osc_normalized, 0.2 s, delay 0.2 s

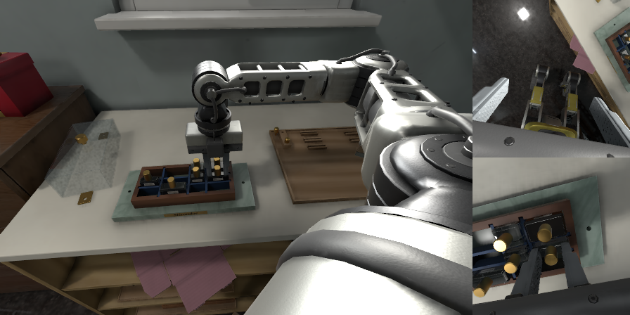R 371 -278 77, 0 0 -100, -65 -76 0, 28. L 360 99 379, 0 0 -100, 0 -100 0, 110. Base. Head -46 42. Camera 98 -60 428, 52 -53 -67, -72 -70 0

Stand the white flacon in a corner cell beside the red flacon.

[-0.021, -0.039, 0.138, 0.000, 0.000, 0.000, 0.50, 0.000, 0.000, 0.000, 0.000, 0.000, 0.000, -1.00, 0.000, 0.000, 0.000, 0.000, 0.000]
